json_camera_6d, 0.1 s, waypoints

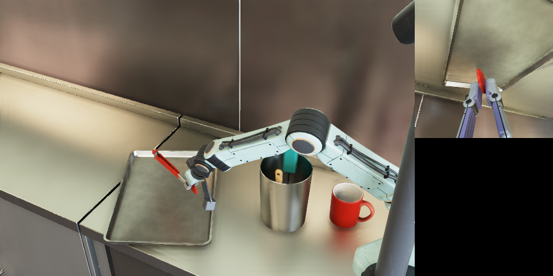R -39 114 1264, -19 35 92, -85 41 -33, 6. Camera 975, -4 -81 -58
{"arm": {"position": [-0.039, 0.114, 1.264], "rotation": [0.493, 0.843, -0.215, -0.848, 0.411, -0.335], "gripper": 0.006}}

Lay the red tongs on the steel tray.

{"arm": {"position": [-0.093, 0.164, 1.306], "rotation": [0.341, 0.934, -0.109, -0.905, 0.294, -0.308], "gripper": 0.000}}
